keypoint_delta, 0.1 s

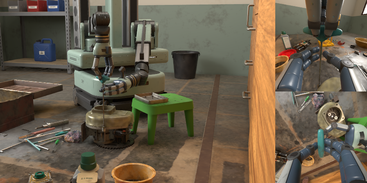R -151 244 1451, 0 100 0, 67 0 74, 10, tips 0 -14 145, 12 14 146, -12 13 147. L -146 308 1457, -67 11 -74, -74 0 67, 7, tips 0 12 145, 12 -12 147, -12 -12 147. Camera 585, 0 21 98, 100 0 0

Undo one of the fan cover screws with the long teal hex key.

R500500500507500508493500492t500519490i500485493m500484493 L500500500505500495495500505t500496500i500506499m500505500
